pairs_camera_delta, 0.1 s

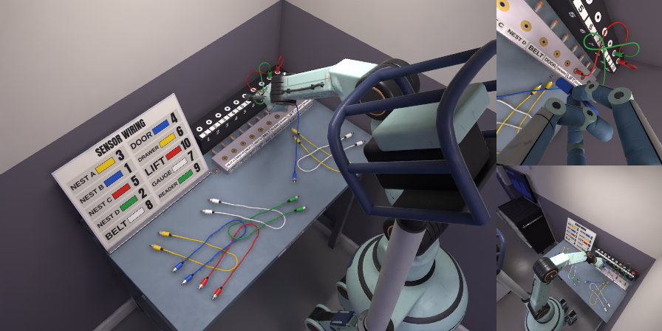R 87 -213 1444, -4 -3 100, 46 -89 -1, 13, tips 0 28 101, 3 -3 139, -11 -2 143. Base. Camera 1240, 0 -60 -80

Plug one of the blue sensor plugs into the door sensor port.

position x=-4 y=+2 z=+52 rotation rx=+8.7 ry=+4.3 rz=-7.2 grip=+3 thumb thumb_x=+0 thumb_y=+0 thumb_z=+0 index index_x=-17 index_y=-3 index_z=-12 middle middle_x=+16 middle_y=-2 middle_z=-9 | base forward=+0 left=+0 turn_left=+0.0
